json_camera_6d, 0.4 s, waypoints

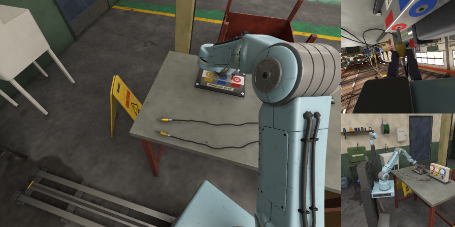R 280 -181 697, 72 9 68, -39 -76 51, 16. Base. Camera 617, 0 -56 -83
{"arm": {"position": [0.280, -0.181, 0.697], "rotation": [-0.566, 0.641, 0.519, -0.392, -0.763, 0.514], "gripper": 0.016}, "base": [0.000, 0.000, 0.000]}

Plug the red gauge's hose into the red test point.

{"arm": {"position": [0.294, -0.185, 0.702], "rotation": [-0.567, 0.640, 0.519, -0.392, -0.763, 0.514], "gripper": 0.000}, "base": [0.000, 0.000, 0.000]}
